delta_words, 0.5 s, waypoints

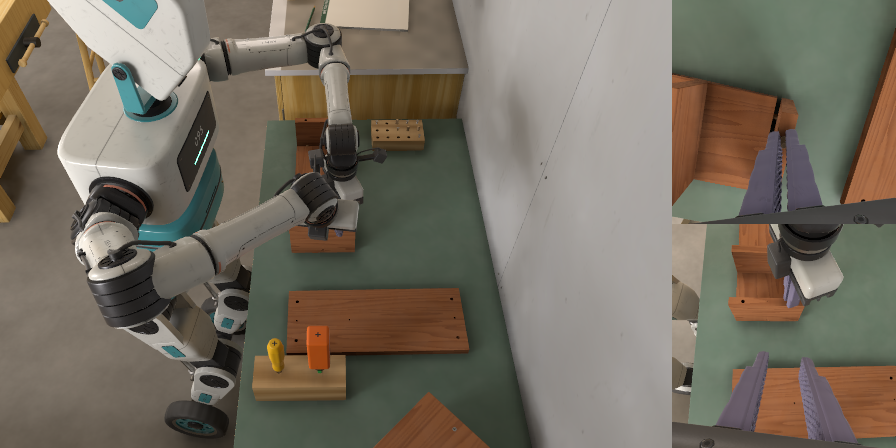R -23 896 701, 7 89 45, 99 -1 -14, 34. L 7 1061 855, 1 100 -1, 37 -1 -93, 6. Base. Camera 1180, -1 78 62, 100 1 0

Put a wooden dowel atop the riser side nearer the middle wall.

R right 2 down 2 tipaway 0 L right 1 down 7 tipaway 0 close 6 B500500500
